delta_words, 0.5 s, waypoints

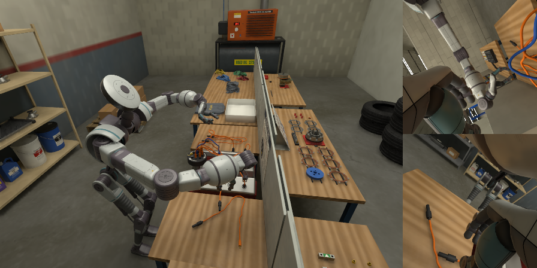R 102 948 934, 2 100 7, -97 0 23, 35, tips 22 30 153, 34 86 155, 9 86 154. L 58 696 1341, 77 15 -62, 63 0 78, 44, tips 21 -26 153, 34 -91 154, 9 -91 154. Base. Camera 1148, -2 52 85, 100 4 0

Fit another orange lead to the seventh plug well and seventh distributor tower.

R left 10 down 94 away 86 tipnear 10 ccw 6 tipleft 4 close 1i500500500m499500500 L right 0 close 1t500499500 B500500500
